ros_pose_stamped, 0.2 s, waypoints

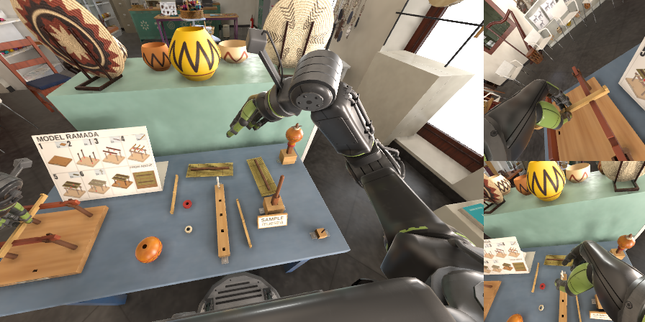R 444 -33 1171, 3 68 -73, 95 -25 -19, 19, tips 15 23 124, 15 71 125, 6 43 74, -10 40 66, -22 39 60. L 401 655 910, 1 5 -100, 7 -100 -5, 5, tips 15 -37 124, 25 -56 125, 7 -57 125, -10 -43 56, -21 -39 53. Base. Head -8 48. Camera 101 -9 1423, 66 -10 -74, -14 -99 0
right_pose: {position: {x: 0.4437, y: -0.0334, z: 1.1715}, orientation: {x: -0.755, y: -0.543, z: -0.230, w: 0.288}}
right_gripper: {position: 0.0186}
right_thumb: {thumb_x: 0.0147, thumb_y: 0.0232, thumb_z: 0.1245}
right_index: {index_x: 0.0149, index_y: 0.0706, index_z: 0.1255}
right_middle: {middle_x: 0.0059, middle_y: 0.0430, middle_z: 0.0740}
right_ring: {ring_x: -0.0095, ring_y: 0.0404, ring_z: 0.0659}
right_little: {little_x: -0.0215, little_y: 0.0391, little_z: 0.0595}
left_pose: {position: {x: 0.4009, y: 0.6553, z: 0.9103}, orientation: {x: -0.999, y: -0.035, z: -0.003, w: 0.023}}
left_gripper: {position: 0.0047}
left_thumb: {thumb_x: 0.0152, thumb_y: -0.0367, thumb_z: 0.1243}
left_index: {index_x: 0.0249, index_y: -0.0557, index_z: 0.1253}
left_middle: {middle_x: 0.0071, middle_y: -0.0570, middle_z: 0.1248}
left_ring: {ring_x: -0.0099, ring_y: -0.0433, ring_z: 0.0559}
left_little: {little_x: -0.0211, little_y: -0.0391, little_z: 0.0533}
base: {forward: 0.0000, left: 0.0000, turn_left: 0.000}
head: {pan: -0.141, tilt: 0.833}

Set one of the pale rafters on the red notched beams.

right_pose: {position: {x: 0.4432, y: -0.0329, z: 1.1718}, orientation: {x: -0.756, y: -0.543, z: -0.227, w: 0.287}}
right_gripper: {position: 0.0196}
right_thumb: {thumb_x: 0.0148, thumb_y: 0.0235, thumb_z: 0.1242}
right_index: {index_x: 0.0143, index_y: 0.0717, index_z: 0.1255}
right_middle: {middle_x: 0.0057, middle_y: 0.0433, middle_z: 0.0744}
right_ring: {ring_x: -0.0095, ring_y: 0.0396, ring_z: 0.0660}
right_little: {little_x: -0.0211, little_y: 0.0381, little_z: 0.0584}
left_pose: {position: {x: 0.4008, y: 0.6554, z: 0.9105}, orientation: {x: -0.999, y: -0.035, z: -0.003, w: 0.023}}
left_gripper: {position: 0.0085}
left_thumb: {thumb_x: 0.0152, thumb_y: -0.0342, thumb_z: 0.1243}
left_index: {index_x: 0.0249, index_y: -0.0593, index_z: 0.1253}
left_middle: {middle_x: 0.0070, middle_y: -0.0606, middle_z: 0.1248}
left_ring: {ring_x: -0.0100, ring_y: -0.0435, ring_z: 0.0555}
left_little: {little_x: -0.0202, little_y: -0.0396, little_z: 0.0533}
base: {forward: -0.0003, left: -0.0001, turn_left: 0.001}
